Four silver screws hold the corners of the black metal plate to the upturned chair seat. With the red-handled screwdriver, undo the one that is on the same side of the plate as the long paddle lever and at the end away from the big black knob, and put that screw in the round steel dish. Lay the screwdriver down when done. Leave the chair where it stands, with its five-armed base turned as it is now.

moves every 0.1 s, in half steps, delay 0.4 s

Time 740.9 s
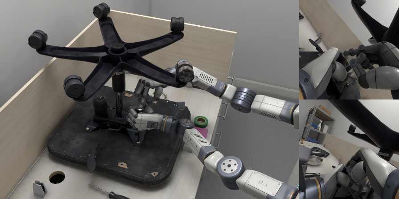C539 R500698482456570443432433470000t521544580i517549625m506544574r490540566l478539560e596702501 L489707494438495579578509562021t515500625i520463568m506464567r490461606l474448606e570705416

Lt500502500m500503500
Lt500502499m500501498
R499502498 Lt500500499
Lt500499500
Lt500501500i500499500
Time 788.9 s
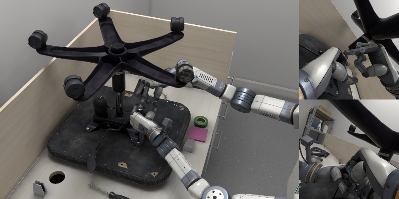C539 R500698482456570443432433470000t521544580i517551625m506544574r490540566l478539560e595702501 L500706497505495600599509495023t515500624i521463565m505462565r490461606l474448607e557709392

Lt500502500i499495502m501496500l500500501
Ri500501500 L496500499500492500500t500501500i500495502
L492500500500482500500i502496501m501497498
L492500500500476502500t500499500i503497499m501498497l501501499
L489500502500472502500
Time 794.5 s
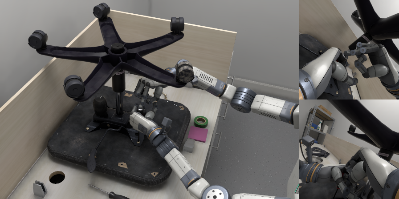C539 R500698482456570443432433470000t521544580i517550625m506544574r490540566l478539560e595702501 L500706497505495600599509495021t515500624i520463568m505464567r490461606l474448607e557709392

hold
Ri499502500 L496498499502490500500
L492498500502478500500
L489500502500474500500
L487502501498470500500
L478502499500452500500
Ri499503500 L472502497500434500500e531490574
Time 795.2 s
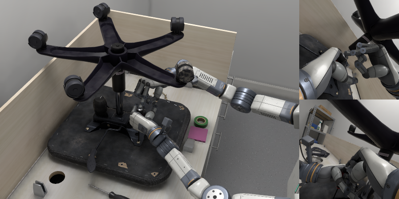C539 R500698482456570443432433470000t521544580i517550625m506544574r490540566l478539560e595702501 L500706497503494600600509498021t515500625i520463568m506464567r490461606l474448607e557709392

L475504494498436500500
Ri499503500 L481502493498450500500
L485502494500460500500
R498504500i499504500 L491502496500476500500
hold
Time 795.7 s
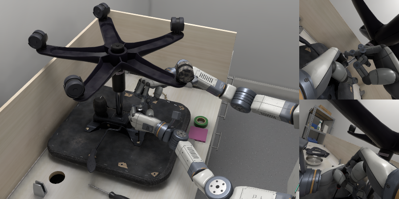C539 R500698482456570443432433470000t521544580i517550625m506544574r490540566l478539560e595702501 L493706496465494593593509536021t515500625i520464567m506464566r490461606l474448607e560707401

hold
hold
R500502500 Lt500502500i500502503m500501505
Lt500501500m500500507
Ri499504501 Lt500499500i500501504m500499508
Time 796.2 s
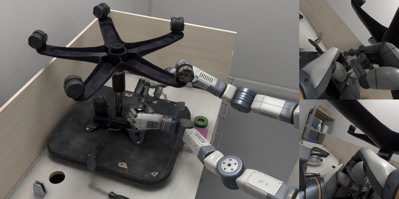C539 R500698482456570443432433470000t521544580i517550625m506544574r490540566l478539560e595702501 L489706494439495579578509561021t515500625i520463567m506464566r490461606l474448607e570704416

Li500501504m500500506
Ri499505501 Lt500499500i500502503m500503502
Lt500502500
Lt500502499m500501498
Lt500499500
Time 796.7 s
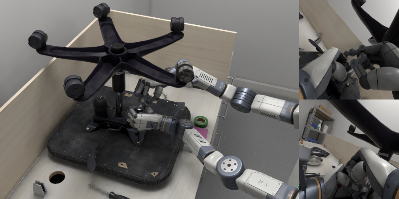C539 R500698482456570443432433470000t521544580i517550625m506544574r490540566l478539560e595702501 L489706494439495579579509561020t515500625i520465572m506464575r490461606l474448607e570704416

Lt500499500i500499500
Lt500499500
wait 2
Ri499504500 L507500504502516500500
L513498507502532500500
L516498504500548500500
L525498508500566500500
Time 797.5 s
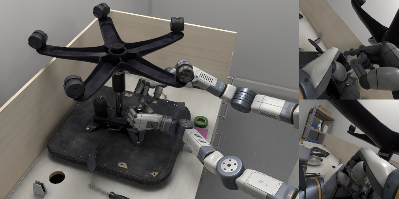C539 R500698482456570443432433470000t521544580i517551625m506544574r490540566l478539560e595702501 L489706494439495579579509561018t515500624i520466573m506466574r490461606l474448607e570704416

Ri499503500 L526500504500564500500i500501500
L520502501500546500500
L513500499500530500500i499501500
L511500498500526502500e494500482
L509500498500524502500i499500499e495498488
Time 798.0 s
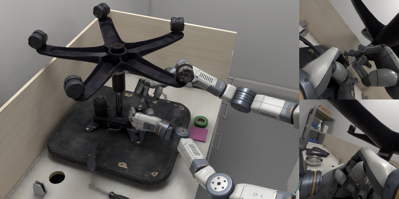C539 R500698482456570443432433470000t521544580i517551625m506544574r490540566l478539560e595702501 L494706497470494595595509530019t515500624i520466574m506466574r490461606l474448607e560708399

L506502499500518500500
L502502500i501499499
hold
Li502499500
Li502497500m500499499
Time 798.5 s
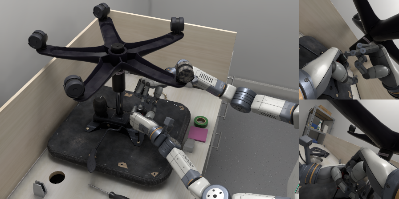C539 R500698482456570443432433470000t521544580i517550625m506544574r490540566l478539560e595702501 L500706497502494600600510499018t515500624i519467574m506466574r490461606l474448607e557708392

Li501497498m500499495
Li499498497
Ri499503500 Li499499496m500499495
Li499499496m500498497
Li499499495m500498497
Li499499496m499497498
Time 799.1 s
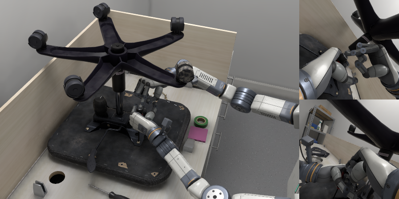C539 R500698482456570443432433470000t521544580i517550625m506544574r490540566l478539560e595702501 L500706497505494600599509495020t515500624i521464572m506465572r490461606l474448607e557709391

Li499498496m499497498
hold
Lt500501500i501497498m500497499
Li502497499m500497499
Ri500502500 Lt500499500i503497500m501497499
Ri500501500 Lt500499500i503497500m501497499l500499499
Li502497499m501497498
Lt500502500i500498497m500497498
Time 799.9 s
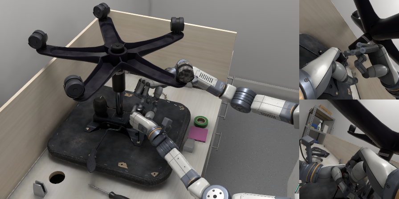C539 R500698482456570443432433470000t521544580i517551625m506544574r490540566l478539560e595702501 L500706497505494600599509495023t515500624i519461565m505462566r490461606l474448607e557709392

R500502500 Lt500502500i498499496m499498497l501500500
L498498500500494500500t500499500i498499495m498498497l501501501
L494498501500484500500t500499500i498499494m498498497l502503500
Ri500501500 L490500500500476500500i498499494
L488502499498472501500t500503500i498498496l502503500
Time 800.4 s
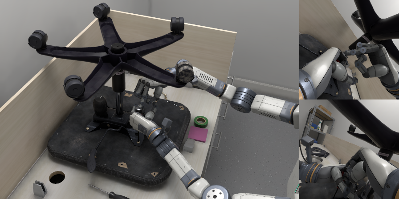C539 R500698482456570443432433470000t521544580i517551625m506544574r490540566l478539560e595702501 L500706497505494600599509495025t515500624i522459566m506461565r490461606l474447606e557709392

Ri499501500 L482502500500458502500t500502500i499497498m500496500l501501501
L472502497500438500500e526490564
Ri499502500 L473504493498434500500e536488579
L479504493498446500500e545488579
L483502492500456500500t500502500i502497500m501498500l499496500
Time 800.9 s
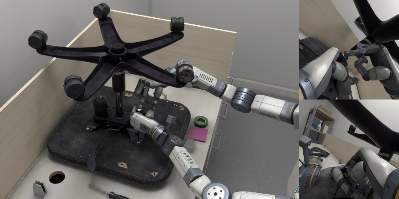C539 R500698482456570443432433470000t521544580i517550625m506544574r490540566l478539560e595702501 L497706497486494599598509515025t515501624i519461563m504462563r490461606l475450607e558708396

L489502493501472502500t500501500i503496500m502497499
Ri499503500 Lt500499500i503496501l499495500
L498502500500498500500l499496500
Lt499502499i500498498m500497498l500498499
Lt499502500i499499496m499497498l501502498
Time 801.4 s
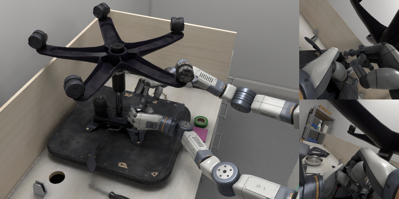C539 R500698482456570443432433470000t521544580i517549625m506544574r490540566l478539560e595702501 L490706495442496582581509558027t515502624i519460564m505461564r490461606l474449608e567705412

Lt500499500i500502502m500502504l502505499
Lt501496500i501501504m500500506
Ri499503500 Lt501497500i502500506m501499507l502504500
Lt500503499i501499506m501499507l502504500
Lt499503500i500500505m501500506
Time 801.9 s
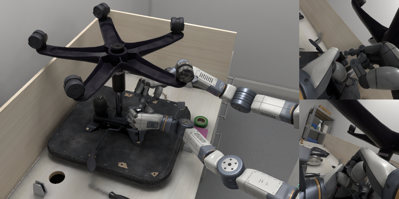C539 R500698482456570443432433470000t521544580i517550625m506544574r490540566l478539560e595702501 L489706494438495579578509562029t514503624i522458566m506460565r490461606l473444607e570704416

Lt499500500i499501503m500503502
Lt500497500i499502500m500504500l500498500
Li499502498m499503498l500495500
Lt500502500
Ri499504500 Lt500501500i500501497l500495500
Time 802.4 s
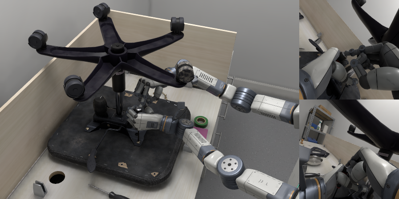C539 R500698482456570443432433470000t521544580i517550625m506544574r490540566l478539560e595702501 L489706494439495579578509562028t515503624i523460574m507461575r490461606l475451607e570704416

Lt500499500i500501497l500498500
Li500501497l500501500
hold
Lt500501500i499500500l501502500
L505500503500514500500t500501500i500499502
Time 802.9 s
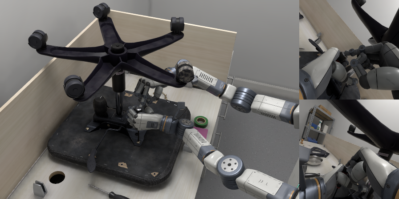C539 R500698482456570443432433470000t521544580i517550625m506544574r490540566l478539560e595702501 L489706494439495579578509561024t515502624i522462571m506464574r490461606l474445607e570704416

L511498507500530500500t500500501i500499504
L515498506500544500500t500499500i501498505
Ri499504500 L523498508501562502500i501499505
L527500507501566502500i501499502
L520502501500550500500t500502500i500501498
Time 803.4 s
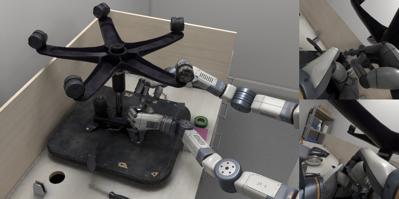C539 R500698482456570443432433470000t521544580i517550625m506544574r490540566l478539560e595702501 L491706495448495585585509553022t515501624i522462572m506464574r490461606l474447607e565706409

L514500501498534500500t500501500i499501495
L512500501500528500500i498501493e494500482
L510500500500526500500t500499500i498501493e497500489
L508502500500520500500i498501494e499504494
Lt500502500i500501497e499500498
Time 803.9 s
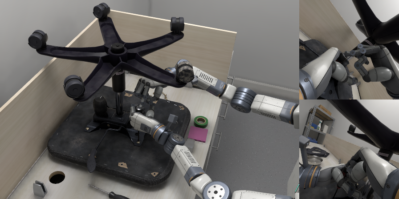C539 R500698482456570443432433470000t521544580i517550625m506544574r490540566l478539560e595702501 L498706497492495600599509509023t515501624i522461573m506464574r490461606l474447607e557708393

Lt500502500i501500501
Lt500499500i502499504
Li502498506
L500502500i500498498m499500494
Lt500502500i498499495
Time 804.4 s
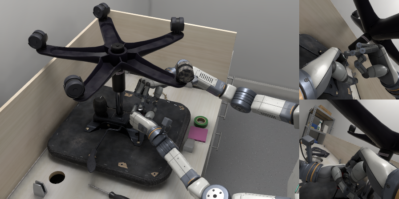C539 R500698482456570443432433470000t521544580i517550625m506544574r490540566l478539560e595702501 L500706497506495600599509495023t515502624i521463568m506464574r490461606l474447607e556708391

Lt500502500m499499495
Lt501500500i498500494m500498497
Lt500499500i497500493m500498497
Lm500498497
Ri499503500 Lt499502499i498499494m500498497
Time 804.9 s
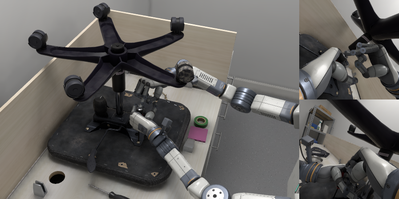C539 R500698482456570443432433470000t521544580i517551625m506544574r490540566l478539560e595702501 L500706497505495600599509495023t515501624i521461569m506464568r490461606l474447607e556708391

Lt500502500i501498496m500497498
Lt500499500i503498498
Li503497500m500496500
hold
hold
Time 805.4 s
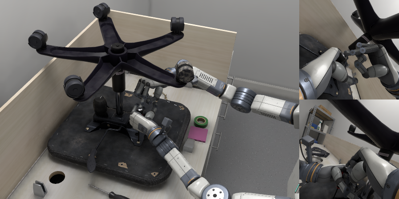C539 R500698482456570443432433470000t521544580i517551625m506544574r490540566l478539560e595702501 L500706497505495600599509495024t515502624i518462564m505463565r490461606l474447607e556708392

Ri500501500
L500498500500498500500
L496498499502490500500
Ri500500499 L492498500502480500500e506508508
L489500502500474500500
L487500501500468500500
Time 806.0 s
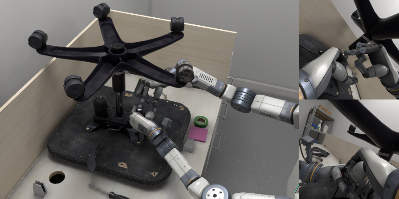C539 R500698482456570443432433470000t521544580i517552626m506544574r490540566l478539560e595702501 L500706497505495600599509495023t515499624i521460566m506461566r490461606l474447607e556708392

L480500499500450500500e514490543
L472502497500436500500e531490574
L475502494500440500500e540490582
L481502493500450498500
L485502494500462498500
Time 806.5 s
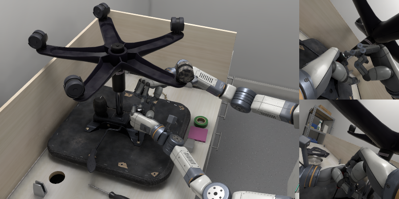C539 R500698482456570443432433470000t521544580i517551625m506544574r490540566l478539560e595702501 L497706497486495599598510515023t515499624i521460566m506461566r490461606l474447607e558708394

L493502496500478500500
Li499498497m500499497
Li498498497m500498496
Lt500502500i498498497
Ri499503500 Li499502502m500501504
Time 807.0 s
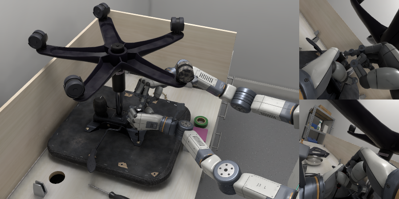C539 R500698482456570443432433470000t521544580i517550625m506544574r490540566l478539560e595702501 L489706495441496581580509559023t515499624i521460566m506461566r490461606l474447607e568705414

Lt501500500i501502503m500500507
Lt500499500i502502503m500499507
Li502502504m500499508
Ri499504500 Lt499503500i502502504m500502504
Lt500502499m500503501
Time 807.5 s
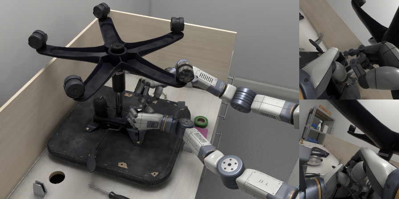C539 R500698482456570443432433470000t521544580i517549625m506544574r490540566l478539560e595702501 L489706494438496578578509562025t515501624i519460566m506461565r490461606l474447607e570704416

R499502498 Lt500500499i500502503m500504500
Lt500499500i498502502
Lt500501500i497503501m500501500
Lt500501500i497502500
Ri499504501 Lt500499500i497501499
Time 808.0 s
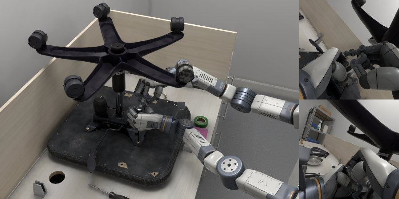C539 R500698482456570443432433470000t521544580i517550625m506544574r490540566l478539560e595702501 L489706494438495579578509562023t515502624i522464572m506463574r490461606l474447607e570704416

Li498499498
Ri499506501 Li500498497
Ri499505501 L501500502502506500500i503498498
L507498506502520500500i503497499
L511498505500534500500i503498500
L519498507500552500500i502499502
L527498509501568502500i501502503e454504411
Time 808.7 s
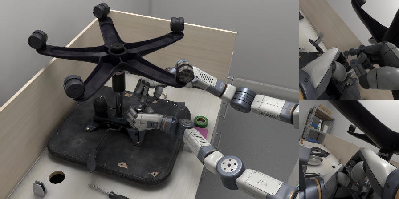C539 R500698482456570443432433470000t521544580i517551625m506544574r490540566l478539560e595702501 L489706495440495580579509560020t515500624i519465571m506465574r490461606l474447607e569705415

L526500504500560502500i499503501
Ri499503500 L518502500498542500500i497504500
L514500501500530500500t500501500i497504498
L512500501502526500500t500501500i497503498e495500488
Ri499505501 L508500500500520500500t500499500i498500498e496498491
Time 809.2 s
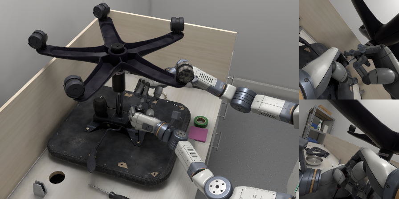C539 R500698482456570443432433470000t521544580i517551625m506544574r490540566l478539560e595702501 L495706497478494597597509523021t515500624i522464574m506465574r490461606l474447607e559708398

Lt500499500i500497499
Li502495501
Li503495502
Ri499505501 L500500500500500500500i503495502
Li502497501
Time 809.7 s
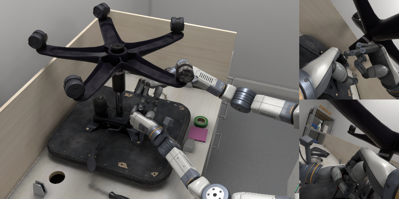C539 R500698482456570443432433470000t521544580i517549625m506544574r490540566l478539560e595702501 L500706497503495600600509498019t515500624i518467572m506465574r490461606l474447607e556707392

Li501501500
Li499501493m500500494l501501500
hold
Ri499503500 Lt500501500m500499495l501502500
Lm500498497
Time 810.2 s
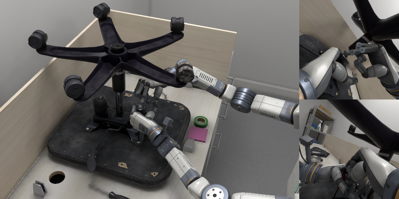C539 R500698482456570443432433470000t521544580i517551625m506544574r490540566l478539560e595702501 L500706497503495600600509497021t515500624i522461574m506465574r490461606l474447607e556707391

R500502502i500501500 Lt500499500m500498497l500501500
Lt500499500m500498497
Lm499498497l500499499
Lt500501500l500497499
Lm499497497l501496499
hold
Ri499501500 Lt500499500m501497498l502502501
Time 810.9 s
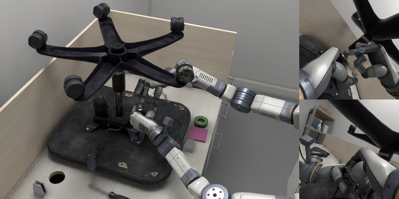C539 R500698482456570443432433470000t521544580i517551625m506544574r490540566l478539560e595702501 L500706497503495600600509498021t515500624i521463569m506464568r490461606l474449607e556707391

Ll501503501
Lt500501500m502497498l501502501
R500504500 L498500500502494500500t500501500l500502500
L492500500502482500500t501500500m501498497
R500502500 L487502501500472500500t500499500m499498496
